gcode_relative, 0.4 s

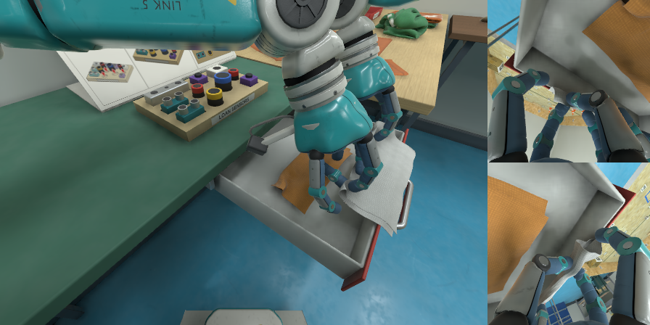R 428 -231 773, -38 -41 -83, -69 -47 55, 0, tips 0 -2 120, 50 0 123, 0 10 121, -98 0 107. L 314 -143 777, -31 -48 -82, 63 54 -55, 0, tips 0 5 120, 40 0 123, 0 -6 120, -35 0 123. Base. Head 0 46. Camera 158 0 981, 70 0 -72, 0 -100 0

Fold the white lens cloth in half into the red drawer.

T1 G91 G1 X17.6 Y22.3 Z-15.3 A4.7 B-3.5 C-0.2 S0.0
T2 G91 G1 X17.9 Y22.0 Z-15.3 A4.3 B-3.7 C-0.1 S0.0
